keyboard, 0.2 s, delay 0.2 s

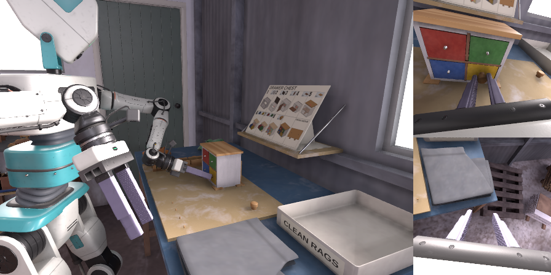R -131 265 413, 44 88 -16, -5 -15 -99, 55. L 1 394 974, 89 41 19, 33 -31 -89, 25. Base. Camera 448, 0 22 98, 100 0 0

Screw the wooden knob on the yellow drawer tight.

L> i24 j9 x5
